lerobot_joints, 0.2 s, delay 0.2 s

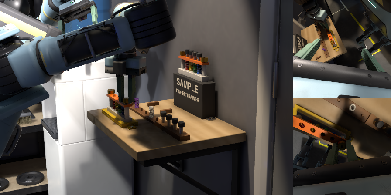R joints 139 30 -100 120 -75 82 45, 400 -90 83, 0 0 -100, 67 -74 0, 22. L joints 95 63 -28 123 -43 86 -61, 341 198 260, -16 -77 -61, -80 47 -38, 110. Torso joints 379. Camera -46 -1386 443, 35 90 -25, 93 -37 -2
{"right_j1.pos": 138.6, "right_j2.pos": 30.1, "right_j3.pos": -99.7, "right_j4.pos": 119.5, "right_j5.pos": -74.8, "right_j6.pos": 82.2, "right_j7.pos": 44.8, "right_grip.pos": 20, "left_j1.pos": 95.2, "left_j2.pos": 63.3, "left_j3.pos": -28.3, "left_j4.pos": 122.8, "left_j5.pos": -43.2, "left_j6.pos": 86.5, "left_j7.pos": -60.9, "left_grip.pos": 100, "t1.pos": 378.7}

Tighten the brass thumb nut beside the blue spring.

{"right_j1.pos": 142.3, "right_j2.pos": 29.5, "right_j3.pos": -103.9, "right_j4.pos": 119.7, "right_j5.pos": -73.0, "right_j6.pos": 78.6, "right_j7.pos": 95.7, "right_grip.pos": 11, "left_j1.pos": 95.2, "left_j2.pos": 63.3, "left_j3.pos": -28.3, "left_j4.pos": 122.8, "left_j5.pos": -43.2, "left_j6.pos": 86.5, "left_j7.pos": -60.9, "left_grip.pos": 100, "t1.pos": 378.4}
